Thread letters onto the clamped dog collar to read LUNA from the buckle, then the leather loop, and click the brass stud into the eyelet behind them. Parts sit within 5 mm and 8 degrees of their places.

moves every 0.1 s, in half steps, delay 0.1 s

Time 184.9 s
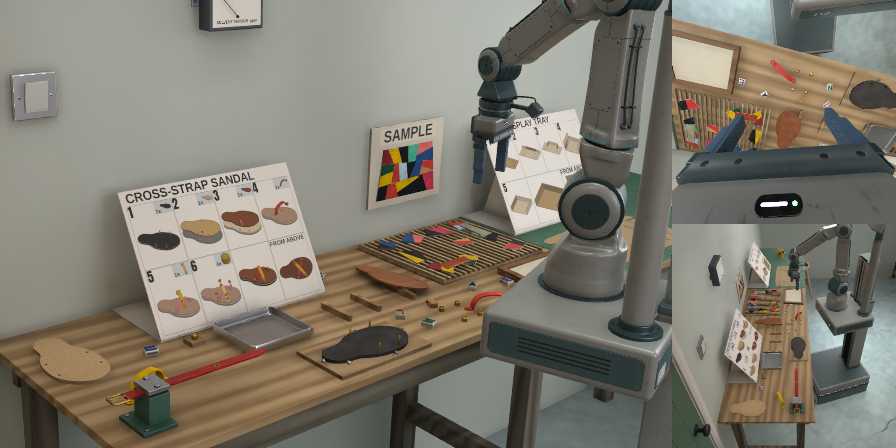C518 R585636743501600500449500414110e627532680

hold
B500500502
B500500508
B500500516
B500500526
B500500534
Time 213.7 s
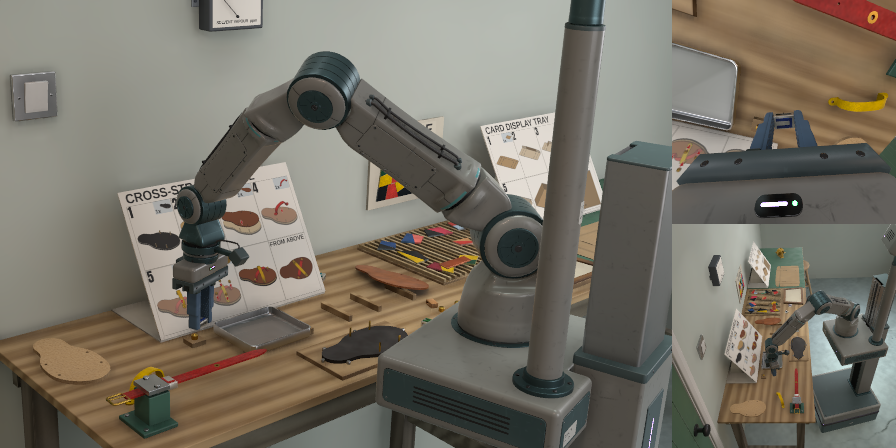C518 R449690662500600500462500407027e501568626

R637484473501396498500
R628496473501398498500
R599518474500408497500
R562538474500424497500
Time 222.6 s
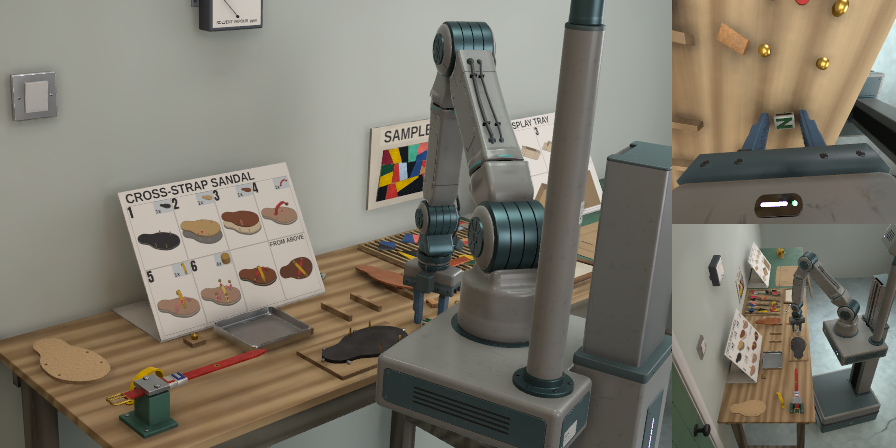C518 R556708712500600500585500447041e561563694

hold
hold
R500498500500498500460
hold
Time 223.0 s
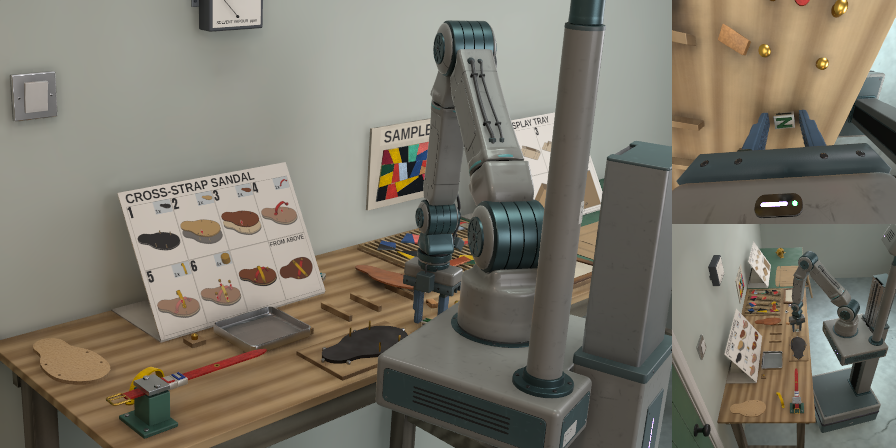C518 R556708712500600500585500447027e561563694

R500500500500500500500
hold
R500498500
R500488500
R500476500
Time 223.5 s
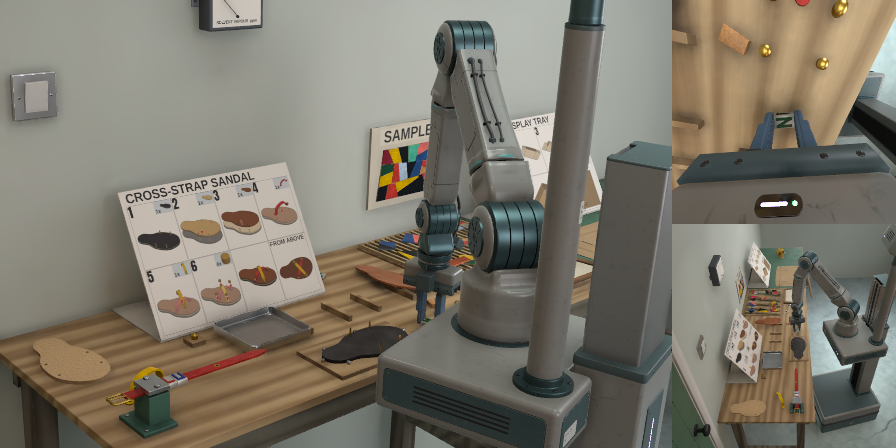C518 R556708712500600500585500447027e561562693

R500456500
R498444499
R500448500
R500464500
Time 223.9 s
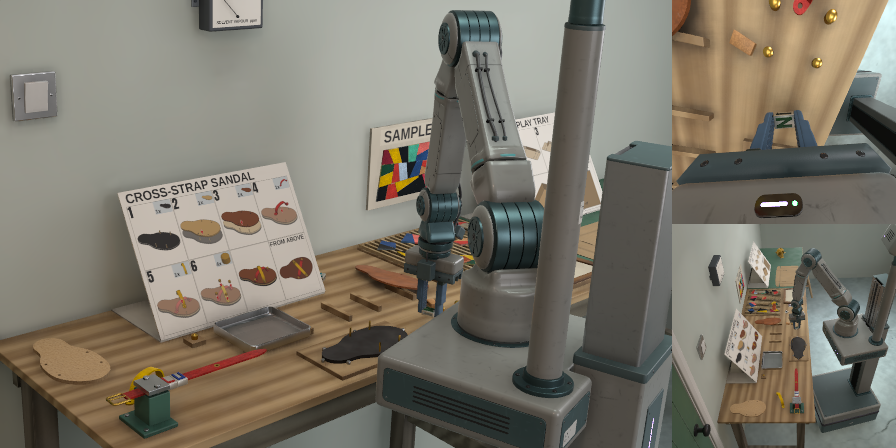C518 R556699712500600500585500447027e563554686

R500484500
R500494500
hold
hold
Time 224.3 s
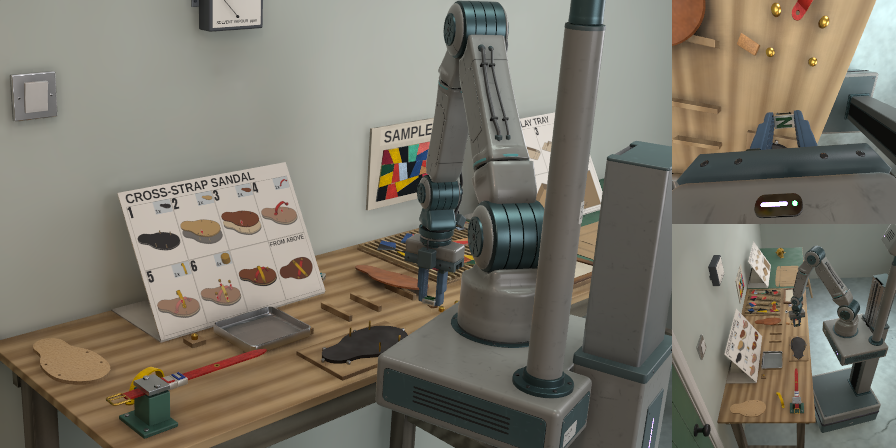C518 R556696712500600500585500447027e564553684

R488496490500502500500
R470492477500504500500
R444486455500506500500
R423484439500508500500
R406486425500510500500
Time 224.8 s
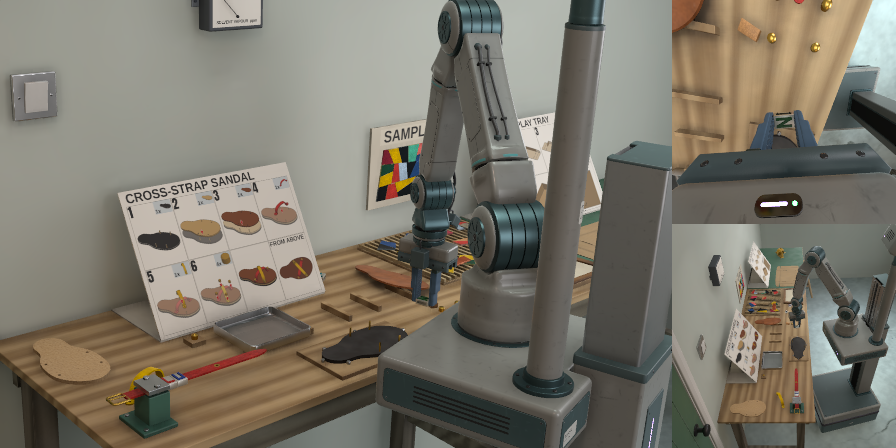C518 R551694708500600500584500445027e560551681

R400492420499512502500
R397496417499512502500
R399498415499512502500
R396500416499512502500
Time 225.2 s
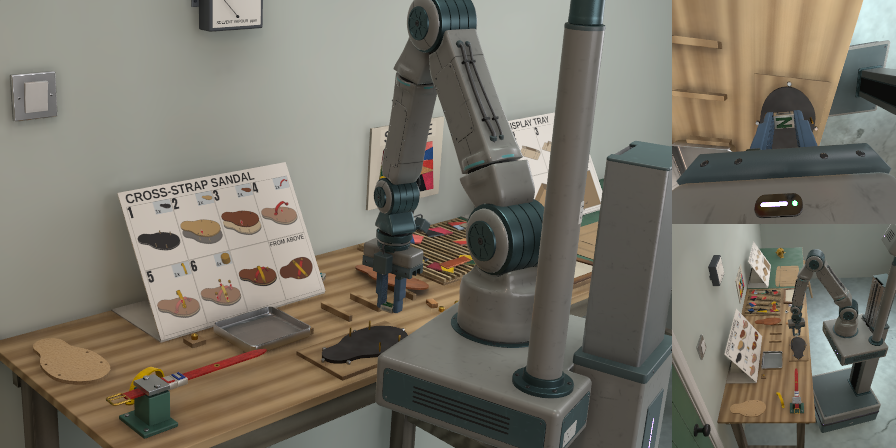C518 R529692690500600500579500438027e541548667

R397500417499512502500e425502430
R397500417499512502500e428504425
R397500417500510500500e436506424
R399502415500510500500e443512425
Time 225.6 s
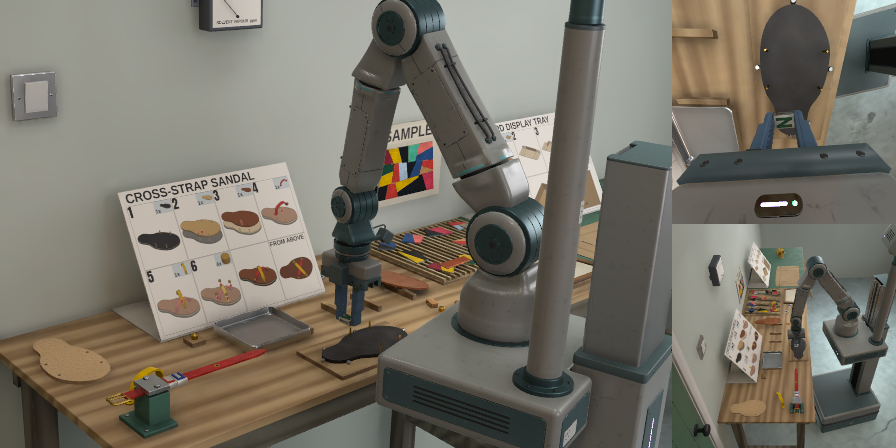C518 R509692673500600500573500431027e527549652

R400502417499510502500e448514426
R408504423499510502500
R420506434499508502500
R440508451
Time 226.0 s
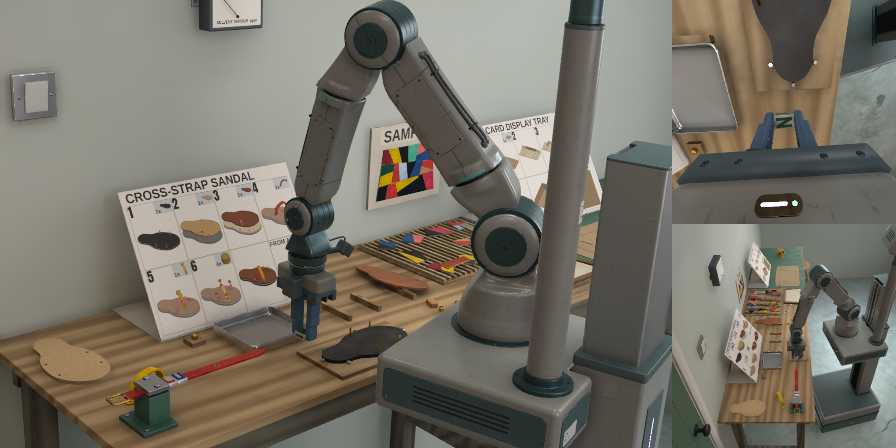C518 R490693656500600500568500427027e517552637

R458506463500502500500
R474502478
R486500488
R495500496
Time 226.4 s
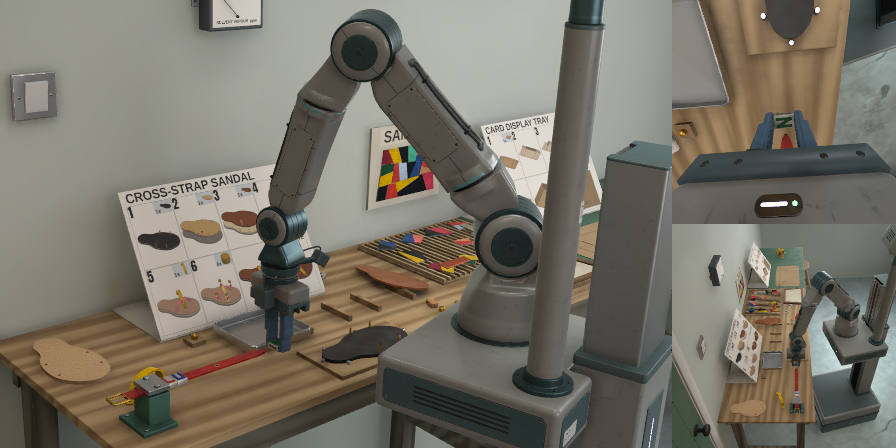C518 R482694650500600500567500426027e514554633

hold
hold
hold
hold
R495500496
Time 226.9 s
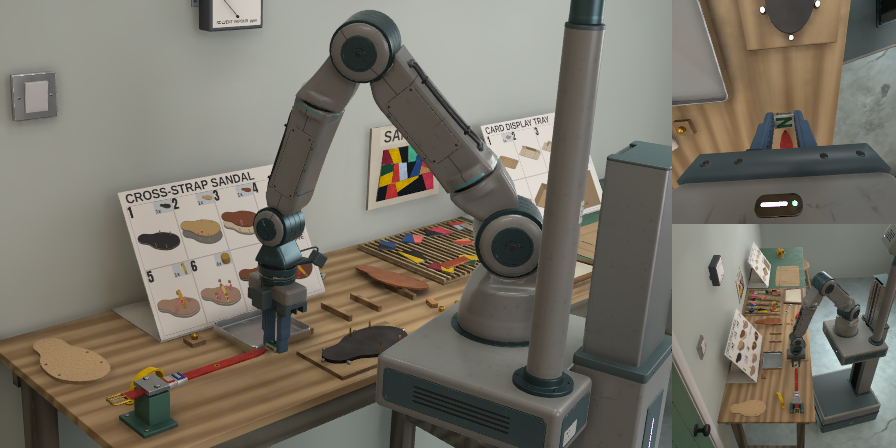C518 R482694649500600500567500426027e514554633

R491500492
R489500491
R490502494
R494504495
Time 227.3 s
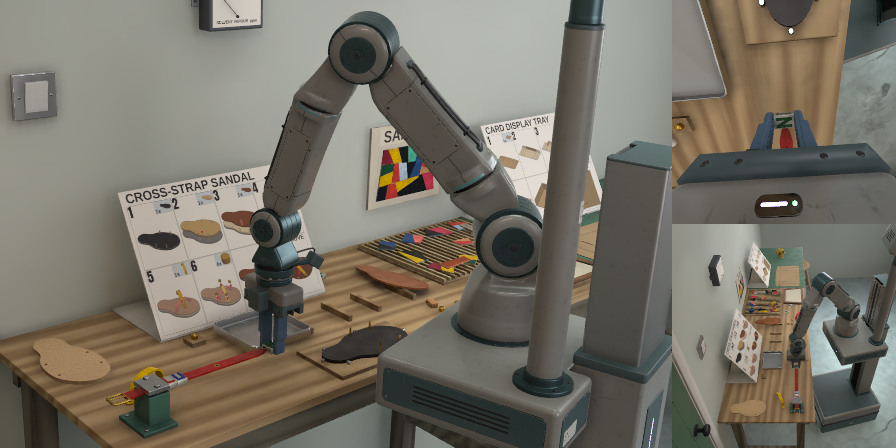C518 R480694648500600500567500426027e513555631

R497504497
R498502499
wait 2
R492500493
R483500486
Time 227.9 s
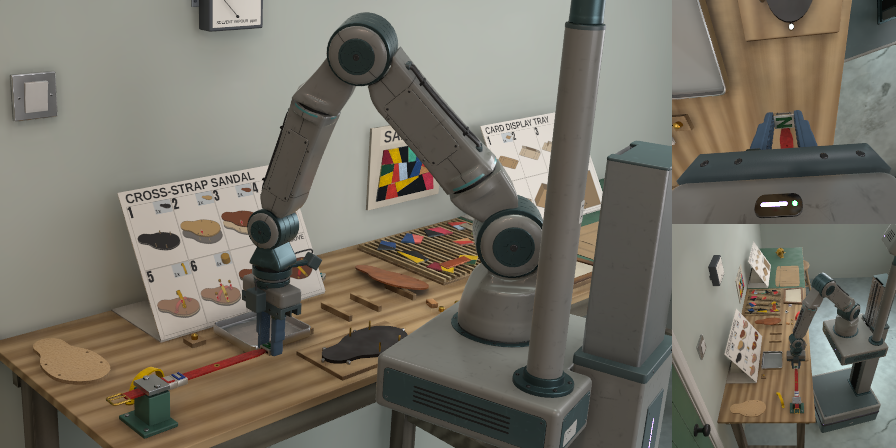C518 R479694647500600500567500426027e513555631

R466498468
R448498453
R430498440
R421498432
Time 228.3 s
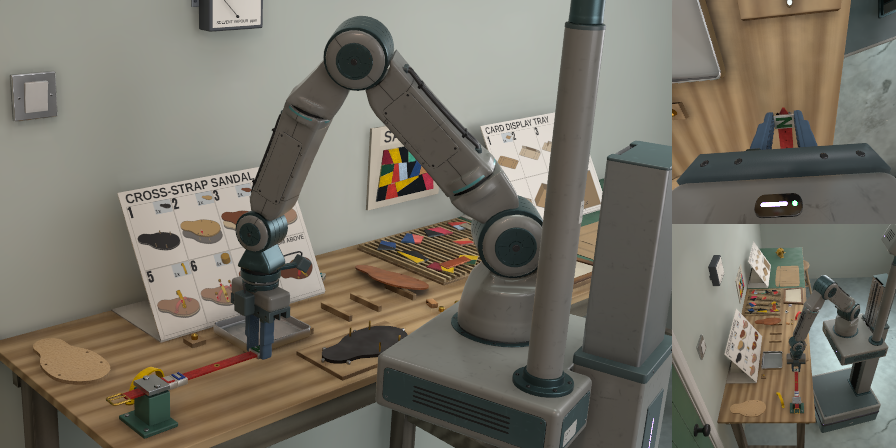C518 R471694640501600500567500426027e510558624

R418498427499500502500
R419498428e476530445
R429498436
R438498446
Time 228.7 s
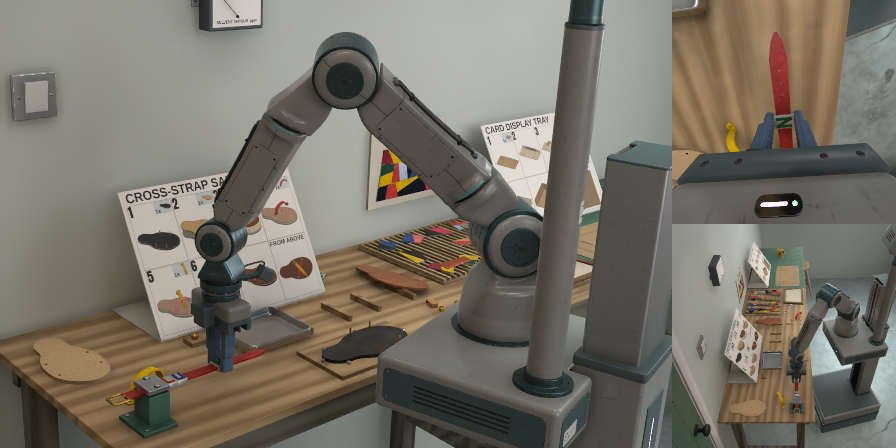C518 R455694626500600500567500425027e505564613

R459498465
R477498480
R491498492
hold
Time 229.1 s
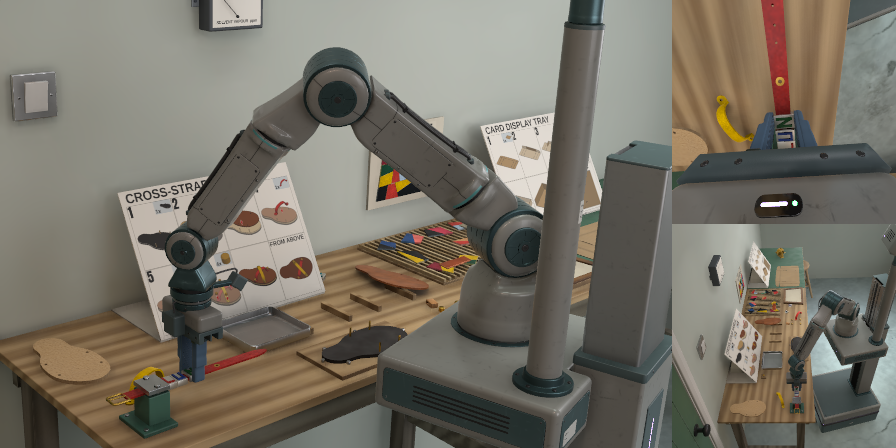C518 R448694619500600500567500425027e503567610

hold
hold
R502498501500500500515
R502498501500500500513
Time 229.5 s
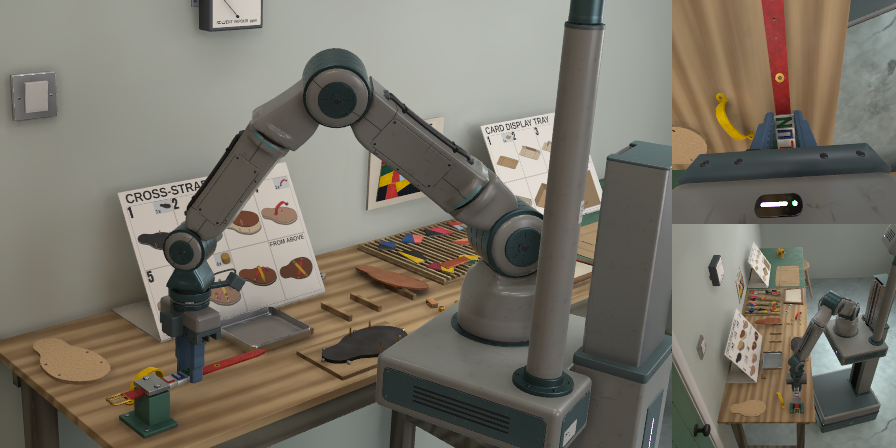C518 R448694619500600500567500425034e503567610

hold
hold
R500494500
R500480500
R506464505
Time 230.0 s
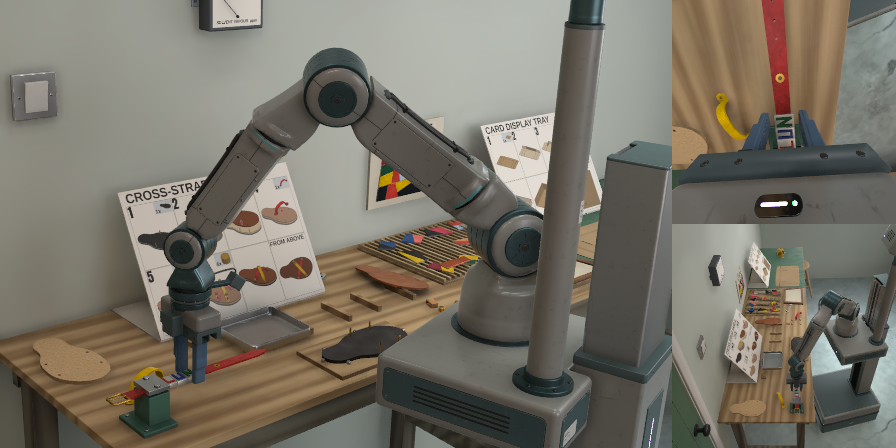C518 R448693619500600500567500425040e504566610

R515450516500502500500
R535454536500506500500
R558470561500512500500
R579488583500516500500
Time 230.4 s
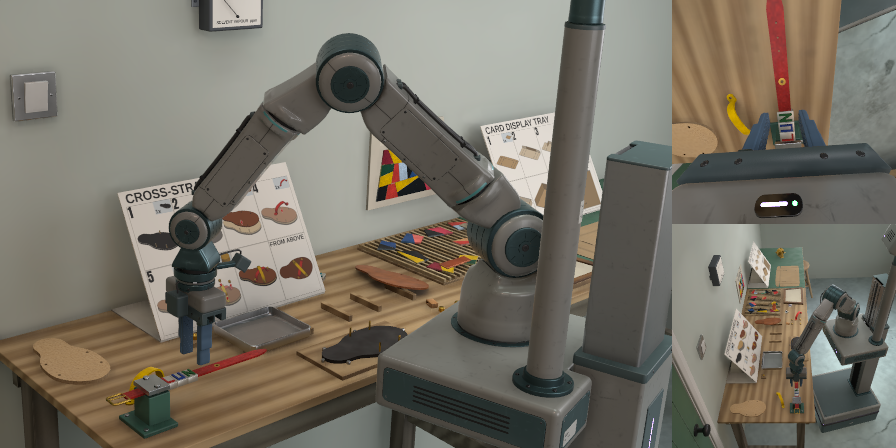C518 R452685624500600500565500424040e511558614

R589500595500518500500e532468546
R594504599500518500500
R597506599501518498500
R595506601501518498500
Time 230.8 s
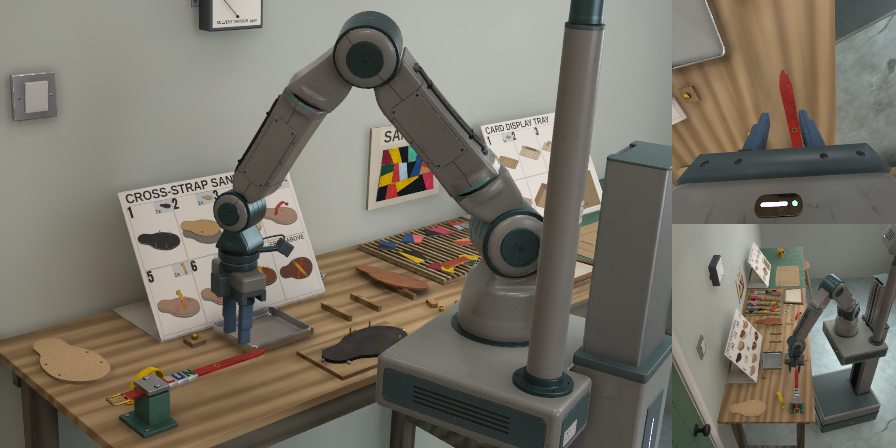C518 R470684643499600500555500416040e517552624

R597508602498518499500
R597508602500518500500
R597508602500518500500
R597508599501518498500e528494566
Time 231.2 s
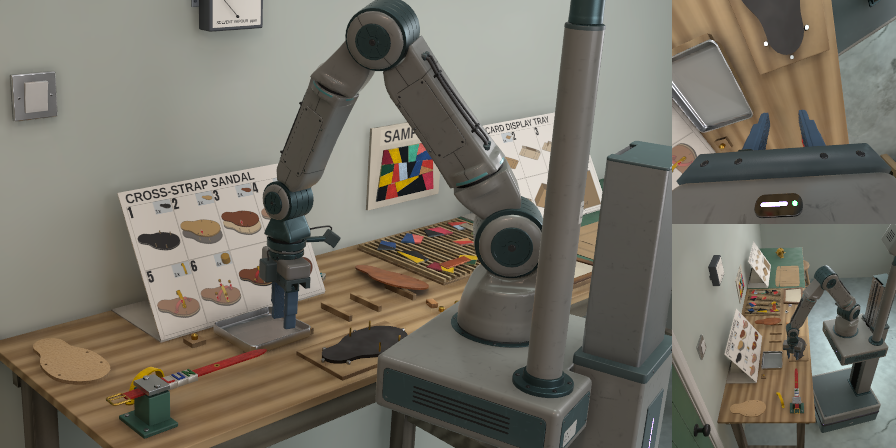C518 R489686664499600500544500410040e523549639

R597508599501518498500e528498566
R597508599501518498500e531500569
R597508602500518500500e537504574
R597508602500518500500
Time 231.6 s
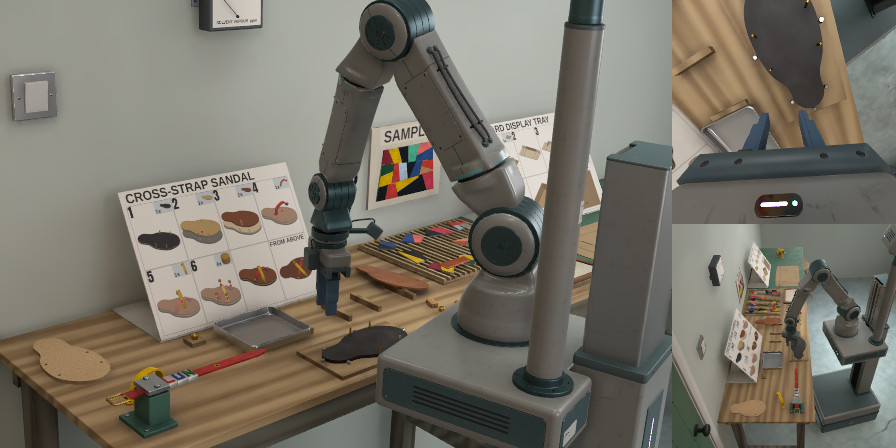C518 R506687681500600500534500406040e528548650

R597508602501518498500
R598508600501518498500
R597508599501518498500
R595506601500518500500
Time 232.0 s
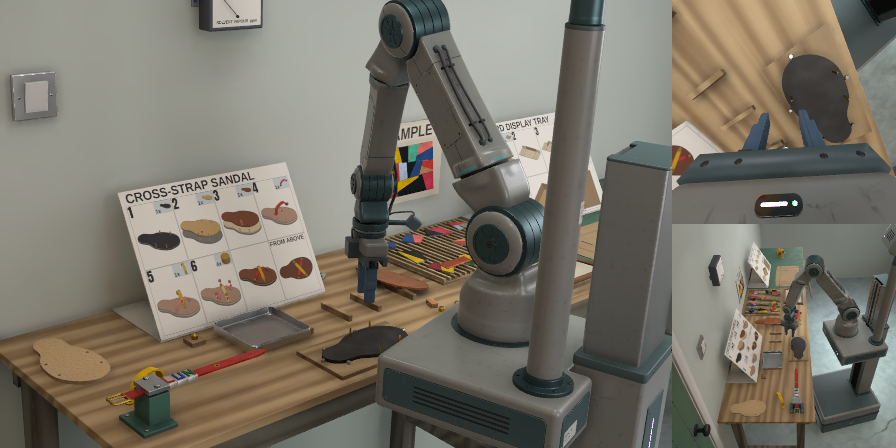C518 R528689704500600500520500402040e539551669

R595506601500518500500
R597508602500518500500e539526562
R598508600501518498500
R595506601501518498500
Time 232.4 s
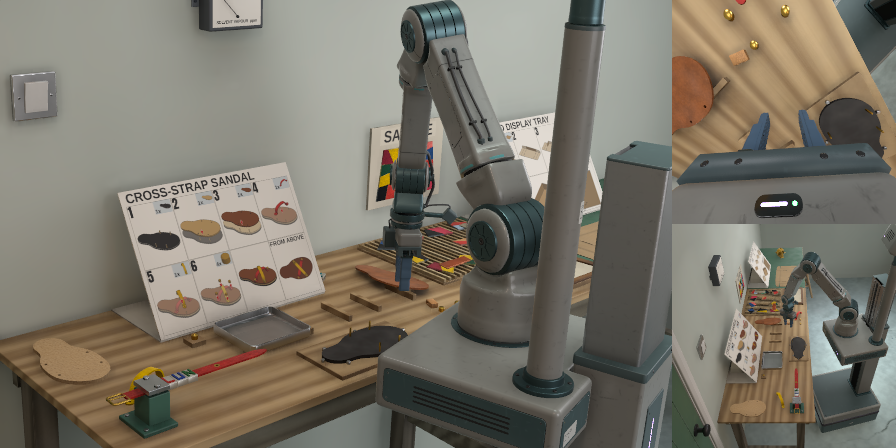C518 R547691725500600499507499400040e547556682

R597506599501518498500
R597508599500518500500
R597510599500518500500
R592516598503518500500
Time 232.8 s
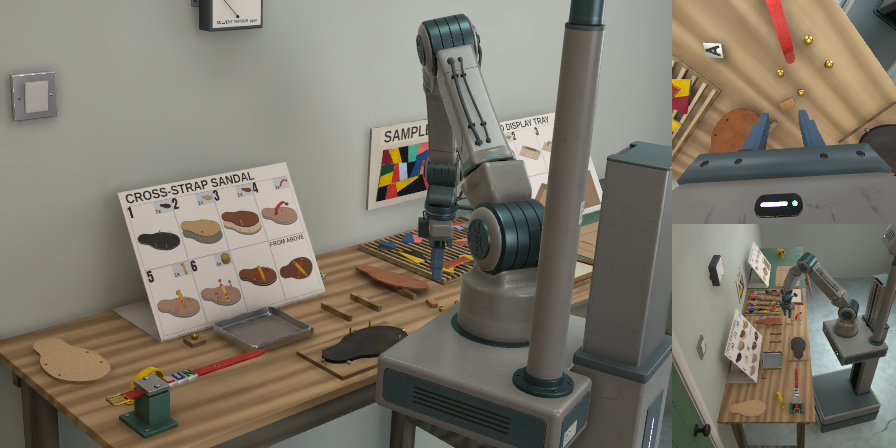C518 R566692745500600499495499400040e556564694

R589524593503518500500e537562558
R574526577501514498500
R552522556500510500500
R528514532
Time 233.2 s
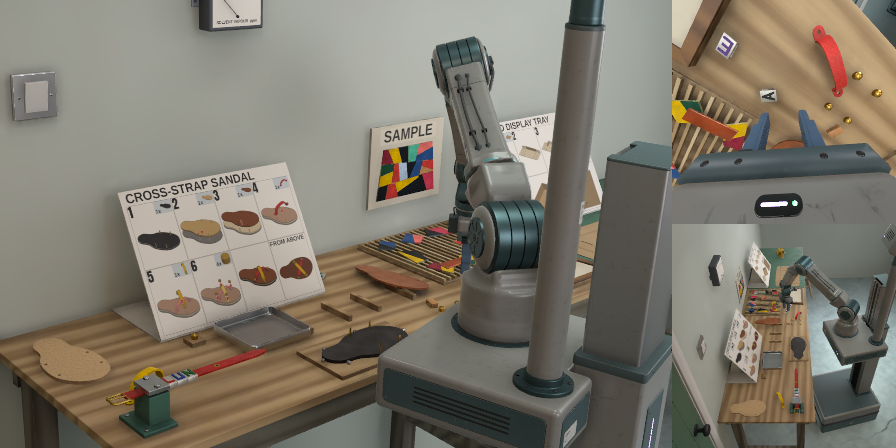C518 R582697763500600499484499401040e563576704

hold
R502502501
hold
hold
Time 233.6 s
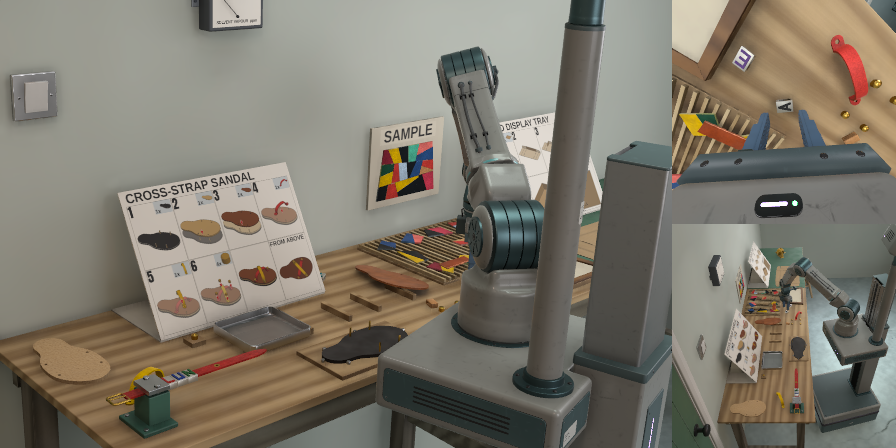C518 R585698765500600499482499402040e564577706

R501508498
R504518498501498498500
R505534497500496500500
R505542497500496500500
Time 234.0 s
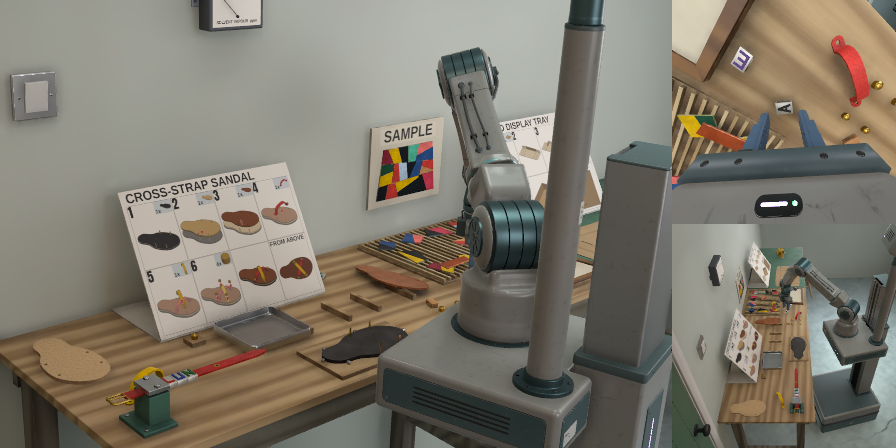C518 R585700765500600500483500401040e564578706

R504542498
R502532501
R499520502
R500510500
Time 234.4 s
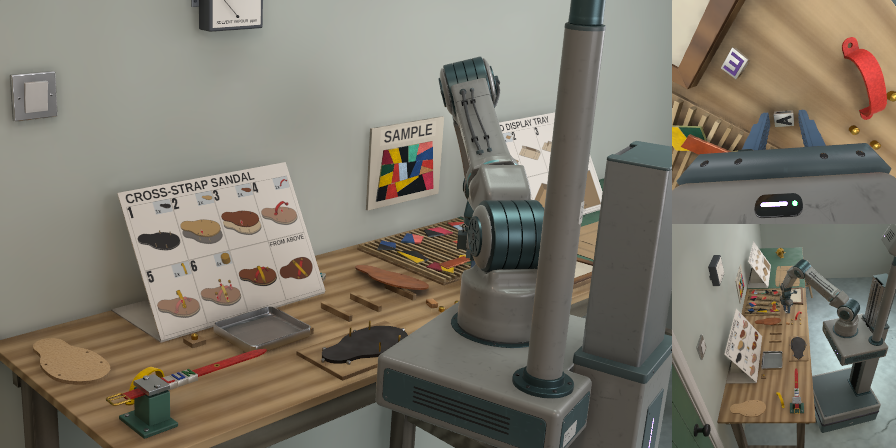C518 R586708765500600500484500401040e566584709

hold
hold
R500504500
R500508500
hold
